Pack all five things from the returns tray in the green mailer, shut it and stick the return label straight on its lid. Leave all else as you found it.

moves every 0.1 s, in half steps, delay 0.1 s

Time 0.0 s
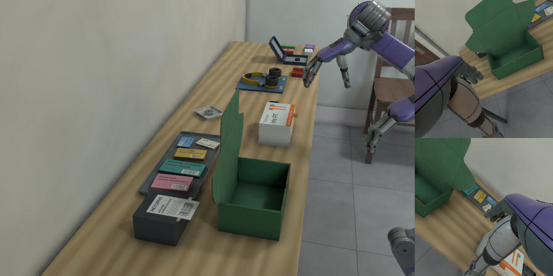C527 R586607552500600501401500510096t515488623i521606624m504606625r487607622e633586616 L598605451500600500599500490096t515512623i521394624m504394625r487393622e646601392

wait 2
Ri501500500r500489501
Ri502500500m501500500r500458494
Rm502500500r502436467
Rm502500500r503448447
Ri501500500r502476456
Rr501496478
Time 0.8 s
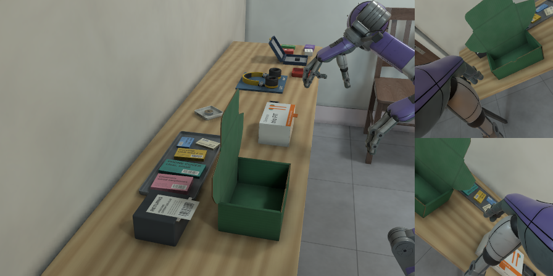C527 R586607552500600501401500510096t515488623i523605624m505606625r488551604e633586616 L598605451500600500599500490096t515512623i521394624m504394625r487393622e646601392

Rr500499493
Ri500498501r500500495
R485508504500490500500t500506501i500492501m500494500 L492496500
R462522512500476500500t500511501m500489500 L480488503
R443534519500468500500t500508501 L472482503e468496513
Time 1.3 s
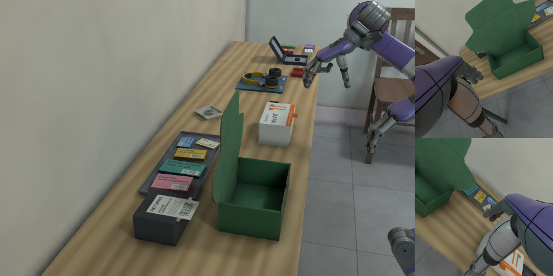C527 R585607552500600501400500508096t515489623i524603625m506605625r490540567e633586616 L598604451500600500599500490096t515512623i521394624m504394625r487393622e646601392

R436538523500464500500t500505500i500497500m500495500 L468480504e465494516
R437536521500464500500t500505501i500497500r500500499 L470482504e474490513
R439534520499462502500t500511501i500494501m500496500r500500497 L470482504e476490512
R439536520499462502500t500501500i500499500m500499500r501500500 L470480504e475488515
R439536520499462502500r500500501 L468480504
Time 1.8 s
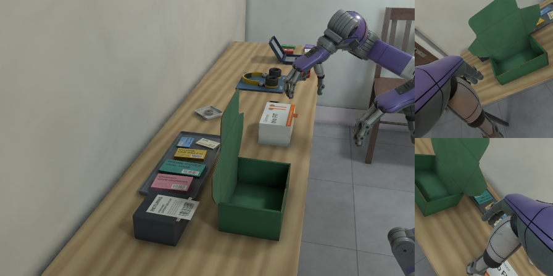C527 R570616556501600501403501477078t515501625i524594626m506595625r490540565e632596620 L591600452500600500599500490096t515512623i521394624m504394625r487393622e639599396

R439536518500464500500t500494499 L470482504
R439534518500464500500 L469482502
R439534518501464502500 L470482504
R439536520501464502500 L470480504
R439536520501464502500 L470480504
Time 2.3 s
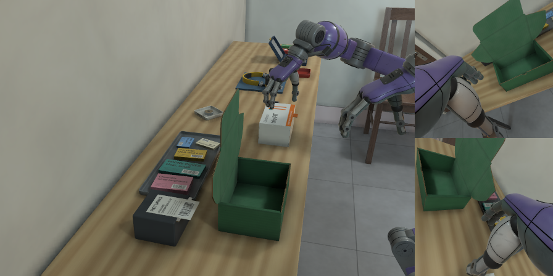C527 R554625561501600500416501446081t515499624i524595626m506595625r490540566e628604618 L582595453500600500599500490096t515512623i521394624m504394625r487393622e632596400

R439536520500462500500 L470482504
R439534518500462500500 L470482504
R439536520501464502500 L470482504
R443534519501466502500 L472482503
R453528517501472502500 L476486502
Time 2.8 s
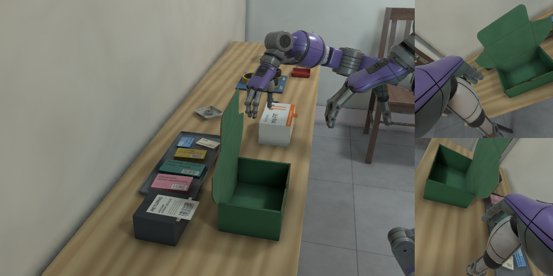C527 R538634566501600500438500422081t515499624i524595626m506595625r490540566e617609607 L575590453500600500599500490096t515512623i521394624m504394625r487393622e627593404

R456524514501474502500 L480486501
R470518510502482501500 L486490502
R485510504
L498500501
R499500504500500500500
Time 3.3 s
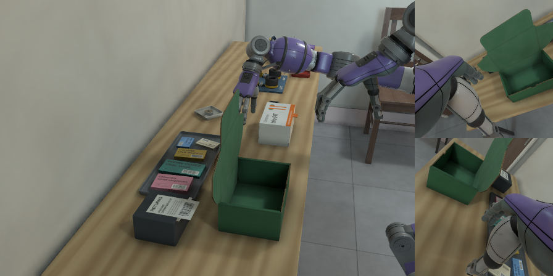C527 R529639568500600500454500411081t515499624i524595626m506595625r490540566e608607590 L570587454500600500599500490096t515512623i521394624m504394625r487393622e624591407

hold
R500500500
B503500502
B513498506
B527497513
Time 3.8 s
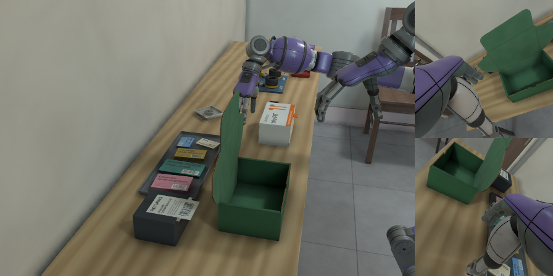C527 R529639569500600500454500411081t515499624i524595626m506595625r490540566e608606589 L570587454500600500599500490096t515512623i521394624m504394625r487393622e624591407

B541495519
B552494525
B559493529
B565493532
B565494531
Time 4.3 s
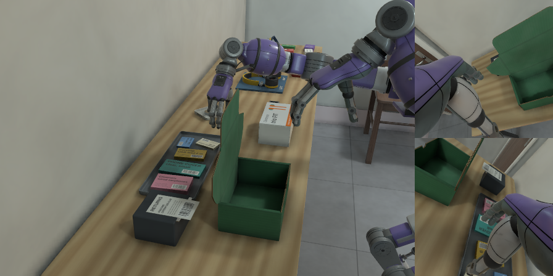C527 R505639561500600500460500408081t515499624i524595626m506595625r490540566e582606587 L554587449500600500600500497096t515512623i521394624m504394625r487393622e611591406

B562494530
B555494527
B544495522
B532496516
B517498508
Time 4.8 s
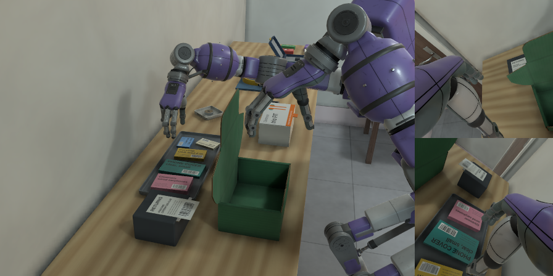C527 R470640546501600500470500405081t515499624i524595626m506595625r490540566e545606579 L531587440500600500600500507096t515512623i521394624m504394625r487393622e592591403

hold
hold
hold
hold
hold
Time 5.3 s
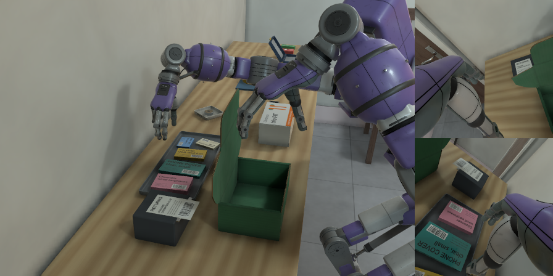C527 R467639544500600500471500404081t515499624i524595626m506595625r490540566e540606578 L528587438500600500600500508096t515512623i521394624m504394625r487393622e590591402

hold
hold
R517520495
R535542491
R545558490
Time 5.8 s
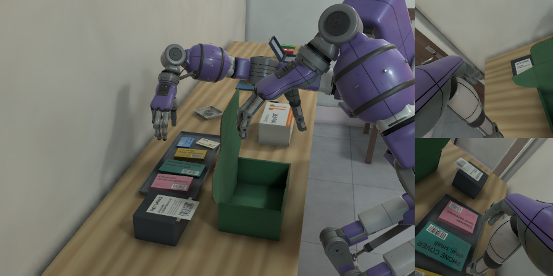C527 R466640543500600500471500404081t515499624i524595626m506595625r490540566e541608581 L528587438500600500600500508096t515512623i521394624m504394625r487393622e590591402

R543550489
R530534490
hold
hold
R500500500500500500500
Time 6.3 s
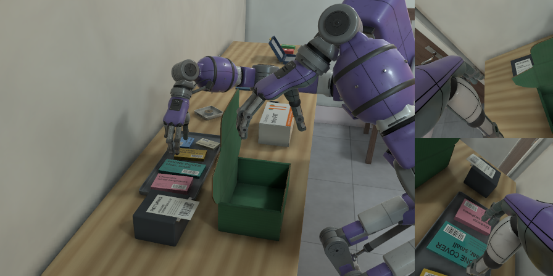C527 R475651541500600500471500404081t515499624i524595626m506595625r490540566e545618594 L528587438500600500600500508096t515512623i521394624m504394625r487393622e590591402

hold
hold
R498534501
R496568499
R498580499500498500500
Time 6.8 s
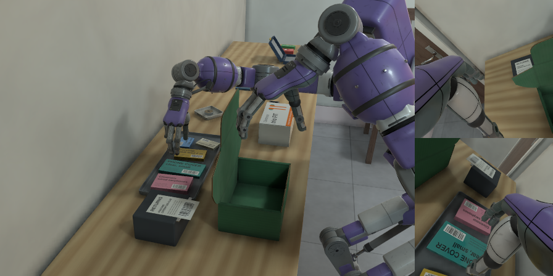C527 R475652541500600500471500404081t515499624i524595626m506595625r490540566e545619594 L528587438500600500600500508096t515512623i521394624m504394625r487393622e590591402

R498566499e504526501
R500550500
R501538502t500504500i500498500m500497500
R500526500t500510500i500492500m500492500
R498514501t500505500i500498500m500497500
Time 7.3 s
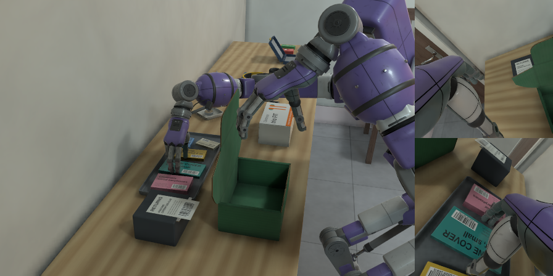C527 R475668541500600500472500404080t515499624i524594626m506594625r490540566e546626594 L528587438500600500600500508096t515512623i521394624m504394625r487393622e590591402

Rt500504501r500500499
R500502500t500506501i500499501m500499500r500500497
Rt500511500i500494500m500494499
Rt500511500i500493500r500500497
R500496500m500494500r500500497
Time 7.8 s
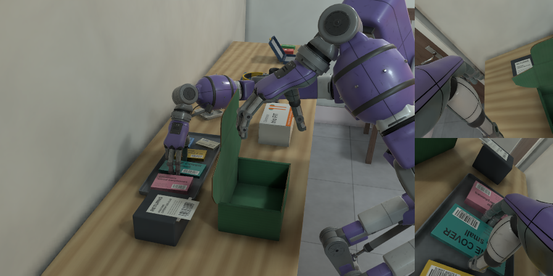C527 R475670541500600500472500404069t515507625i524590626m506590625r490540564e546627594 L528587438500600500600500508096t515512623i521394624m504394625r487393622e590591402

R502478501t501511500m500494500
R504452501r500500497
R513420503r500501497
R522396505500502500500
R529388509500510500500r500501497e511450534
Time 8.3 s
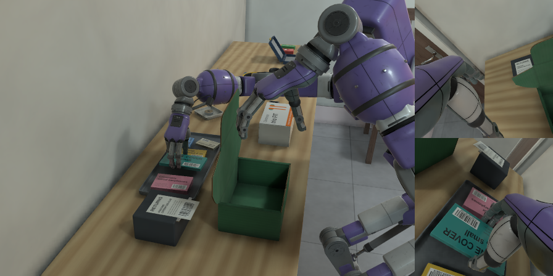C527 R476661541500600500472500404067t515507625i524589626m506589625r490541560e546623595 L528587438500600500600500508096t515512623i521394624m504394625r487393622e590591402

R536394509500518500500e517448541
R542394510499528498500
R548392510499534498500r500501499
R549394512499538498500
R551398511500540500500
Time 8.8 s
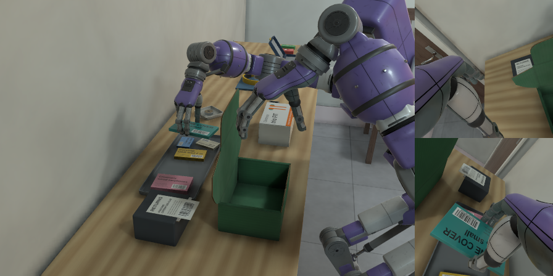C527 R484636543500600500457500410067t515507625i524589626m506589625r490542557e551611606 L528587438500600500600500508096t515512623i521394624m504394625r487393622e590591402

R558404509498540501500
R567414509498540499500e531452531
R585436507499540498500
R601458500499538498500
R611476495499538498500
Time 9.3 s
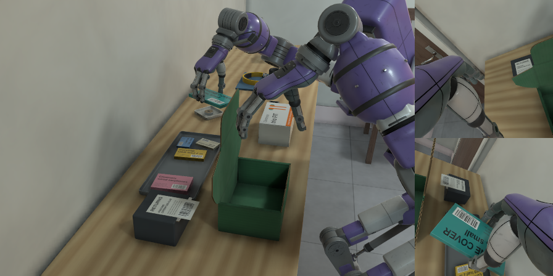C527 R502611546499600500426499433067t515507625i524589626m506589625r490542556e559600614 L528587438500600500600500508096t515512623i521394624m504394625r487393622e590591402

R612480493499538498500
R607490476499538498500e516468504
R602500456499536496500e500460485
R596510439499534496500e482454463
R588518427499532498500e468448442
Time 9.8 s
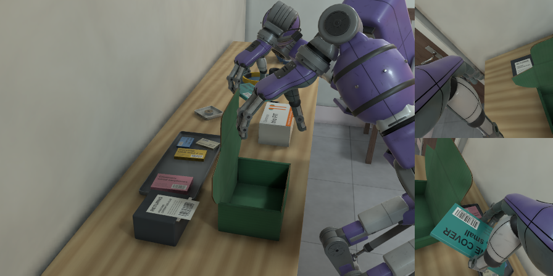C527 R529607542499600500408499461067t515507625i524589626m506589625r490542556e564593618 L528587438500600500600500508096t515512623i521394624m504394625r487393622e590591402

R567532418499530498500e458448420
R545546412499530498500
R514560412499526498500
R488570414499520498500
R473576414499516498500
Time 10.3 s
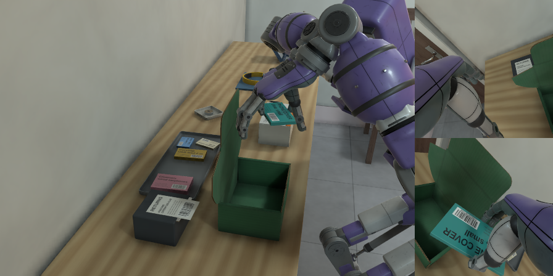C527 R544616522499600500401499486067t515507625i524589626m506589625r490542556e554582598 L528587438500600500600500508096t515512623i521394624m504394625r487393622e590591402

R471576415499516498500
R471574415498518499500
R472574416498518501500e473522408
R472574416498516501500
R473570422500514500500
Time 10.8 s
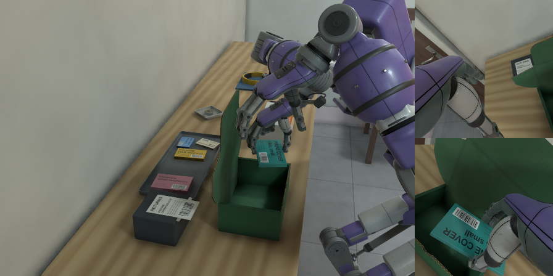C527 R537636500500600500400500502067t515507625i524589626m506589625r490542556e544587573 L528587438500600500600500508096t515512623i521394624m504394625r487393622e590591402

R482546449498510501500
hold
R498500499
hold
R498506501
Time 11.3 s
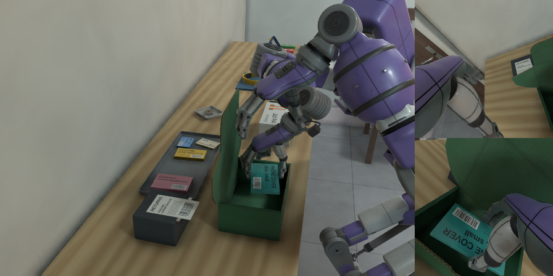C527 R534645489500600500400500509067t515507625i524589626m506589625r490542556e542592561 L528587439500600500600500508096t515512623i521394624m504394625r487393622e590591402

R496538501
R496574501
R496594501e490550492
R496592501e492544494
R498574501
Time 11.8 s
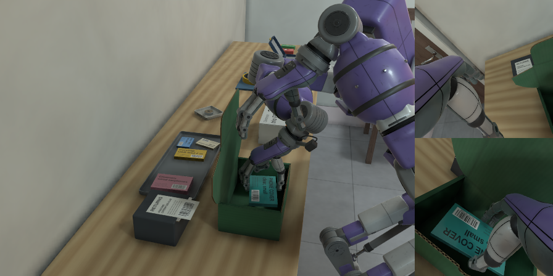C527 R533658489500600500400500509067t515507625i524589626m506589625r490542556e540599560 L528587438500600500600500508096t515512623i521394624m504394625r487393622e590591402

R500554500t500508500i499496500m500496500
R500532500t500503500i500499500m500499500
R498514501t500499500i500501500m500501500
Rt500499500i500501500m500501500
Rt500498500i500502500m500502500
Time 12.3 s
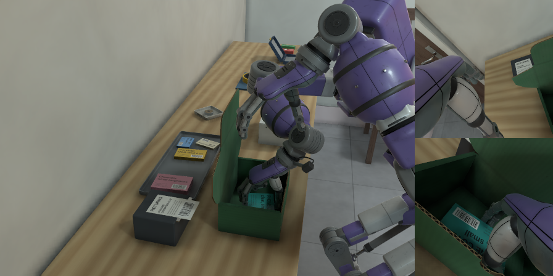C527 R533670489500600500400500509069t515506625i524590625m506590625r490542556e539606559 L528587438500600500600500508096t515512623i521394624m504394625r487393622e590591402

Rt500498500i500503500m500503500
Rt500497500i500503500m500503500
R500492500t500497500r500499502
R502454499t500497500r500499505
R504412499t500497500m500501500r500498506e507450504
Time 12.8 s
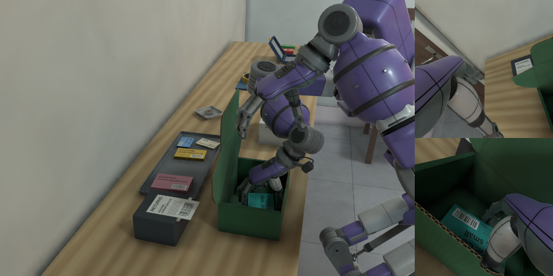C527 R533670489500600499400500509076t515503625i524594626m506593625r490542557e539606559 L528587438500600500600500508096t515512623i521394624m504394625r487393622e590591402

R506388498r500499506e512432505
R507386504t500496500i500503500m500503500r500499505
R512392524502494499500m500503500
R517404547502490499500i500503500
R522416569500486500500r500500501
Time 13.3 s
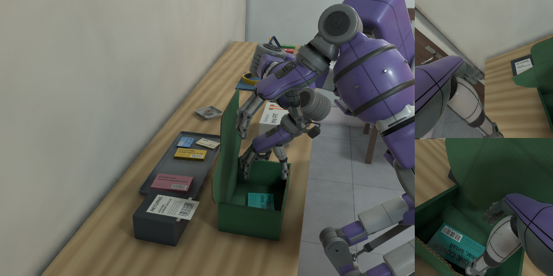C527 R535644491500600500400500507084t515497625i524596626m506596625r490540565e542591563 L528587438500600500600500508096t515512623i521394624m504394625r487393622e590591402

R526424582500482500500e524464599
R529430587500482500500
R530428589500482500500
R527432586502482499500
R523432587502480499500
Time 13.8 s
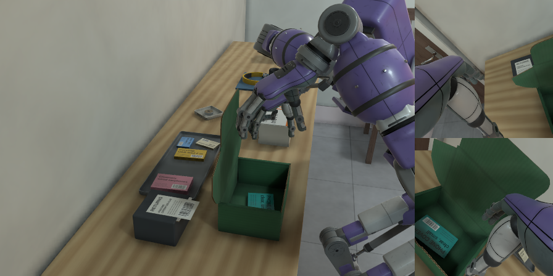C527 R541624511499600499400499493086t515497625i524598626m506597625r490540566e548583587 L528587438500600500600500508096t515512623i521394624m504394625r487393622e590591402

R509436589502478499500
R489444590501474498500
R456460584501470498500e549540592
R428474579500466500500e545548577
R409484570501464502500e532552558
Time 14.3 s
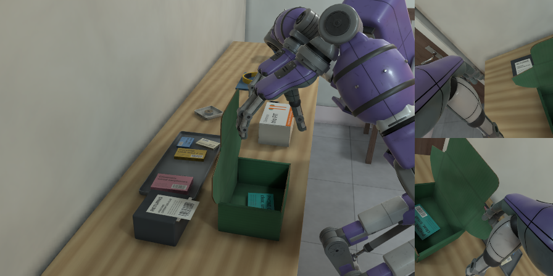C527 R541609533500600500404500472086t515497625i524598626m506597625r490540566e560587612 L528587438500600500600500508096t515512623i521394624m504394625r487393622e590591402

R402490561501464502500e517546535
R397502540501462502500e499536511
R394514520502462501500e481528491
R390520506502460501500e466522472
R390524500501460502500e459520461
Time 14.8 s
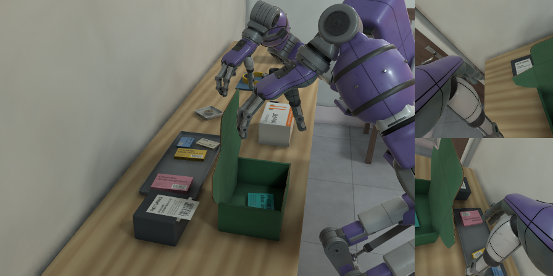C527 R516608546500600500418500443086t515497625i524598626m506597625r490540566e563598619 L528587438500600500600500508096t515512623i521394624m504394625r487393622e589591402

R399536487501460504500e455524454
R412550474502460506500e453524448
R426566455503460505500e457528445
R438576444504462507500e460534444
R444582438505462509500e461534440
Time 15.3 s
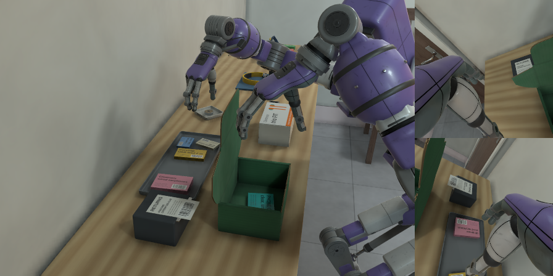C527 R493616543499600500440500420086t515497625i524598626m506597625r490540566e552604607 L528587438500600500600500508096t515512623i521394624m504394625r487393622e590591402

R445584440504462507500e464536433
R443582441502462508500e463532423
R443582441502464508500e467532414
R446584444502474506500e473528412
R451582449501486504500e478524417
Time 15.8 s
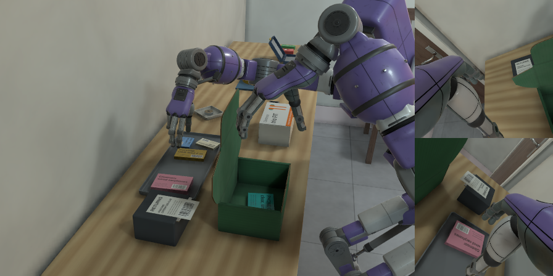C527 R477639526493600502473500404086t515497625i524598626m506597625r490540566e542612588 L528587438500600500600500508096t515512623i521394624m504394625r487393622e590591402

R469552469
R489520489
R498498501501500502500
hold
hold
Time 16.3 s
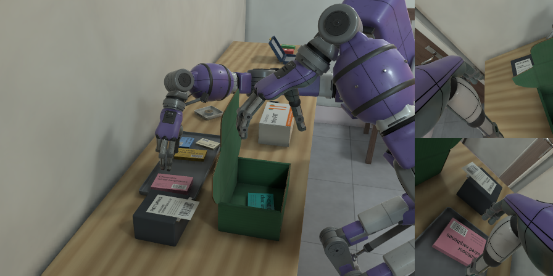C527 R470650519492600501480500402086t515497625i524598626m506597625r490540566e540615576 L528587438500600500600500508096t515512623i521394624m504394625r487393622e590591402

R500544500
R501584502
R499590502
R498558501
R500526500
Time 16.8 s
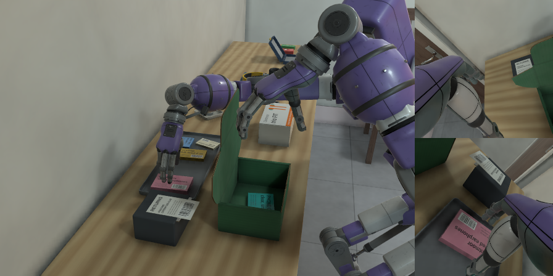C527 R470663519492600502480500402086t515497625i524598626m506597625r490540566e540622577 L528587438500600500600500508096t515512623i521394624m504394625r487393622e590591402

R503510505t500499500
R505502517t500504500i500498500m500497500r500500499
R505502526t500508501i500496501m500494500r500500497
R503502520t500511501i500494501m500493500
R503502510t500497499i500499500m500501500r500500501
